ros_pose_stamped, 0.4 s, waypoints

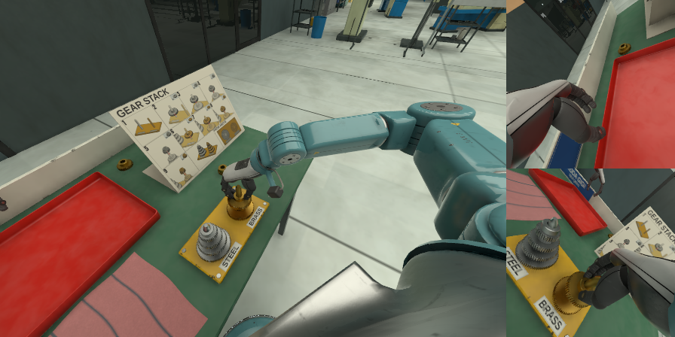R 435 -146 90, -1 0 -100, 71 70 -1, 23, tips 15 28 124, 24 67 125, 7 66 125. L 659 432 104, 1 1 -100, -97 26 0, 41, tips 15 -19 124, 24 -75 126, 6 -75 125. Base. Camera 154 -38 522, 60 -32 -73, -48 -88 0
right_pose: {position: {x: 0.4348, y: -0.1462, z: 0.0903}, orientation: {x: -0.384, y: -0.923, z: 0.001, w: 0.004}}
right_gripper: {position: 0.0234}
right_thumb: {thumb_x: 0.0146, thumb_y: 0.0280, thumb_z: 0.1239}
right_index: {index_x: 0.0240, index_y: 0.0665, index_z: 0.1249}
right_middle: {middle_x: 0.0072, middle_y: 0.0663, middle_z: 0.1250}
left_pose: {position: {x: 0.6595, y: 0.4325, z: 0.1044}, orientation: {x: -0.610, y: 0.793, z: 0.001, w: 0.004}}
left_gripper: {position: 0.0409}
left_thumb: {thumb_x: 0.0153, thumb_y: -0.0189, thumb_z: 0.1243}
left_index: {index_x: 0.0235, index_y: -0.0748, index_z: 0.1258}
left_middle: {middle_x: 0.0063, middle_y: -0.0748, middle_z: 0.1251}
base: {forward: 0.0000, left: 0.0000, turn_left: 0.000}

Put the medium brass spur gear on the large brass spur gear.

right_pose: {position: {x: 0.4336, y: -0.1459, z: 0.0673}, orientation: {x: -0.384, y: -0.923, z: 0.001, w: 0.004}}
right_gripper: {position: 0.0082}
right_thumb: {thumb_x: 0.0188, thumb_y: 0.0622, thumb_z: 0.1089}
right_index: {index_x: 0.0211, index_y: 0.0479, index_z: 0.1182}
right_middle: {middle_x: 0.0059, middle_y: 0.0482, middle_z: 0.1170}
left_pose: {position: {x: 0.6592, y: 0.4325, z: 0.1047}, orientation: {x: -0.610, y: 0.793, z: 0.001, w: 0.005}}
left_gripper: {position: 0.0408}
left_thumb: {thumb_x: 0.0152, thumb_y: -0.0191, thumb_z: 0.1243}
left_middle: {middle_x: 0.0063, middle_y: -0.0748, middle_z: 0.1250}
base: {forward: 0.0000, left: -0.0002, turn_left: 0.000}
